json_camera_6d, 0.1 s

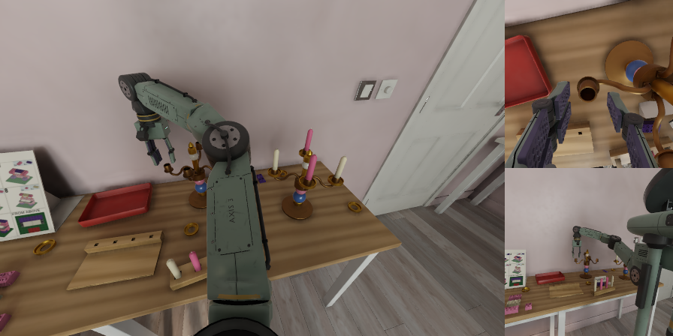R -328 -36 629, 0 80 60, 100 -2 3, 44. Base. Camera 562, 0 -80 -59
{"arm": {"position": [-0.328, -0.036, 0.629], "rotation": [-0.037, -0.595, 0.803, 0.999, -0.024, 0.028], "gripper": 0.044}, "base": [0.000, 0.000, 0.000]}

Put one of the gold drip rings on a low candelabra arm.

{"arm": {"position": [-0.325, -0.078, 0.597], "rotation": [0.007, -0.595, 0.803, 1.000, 0.002, -0.007], "gripper": 0.078}, "base": [0.000, 0.000, 0.000]}
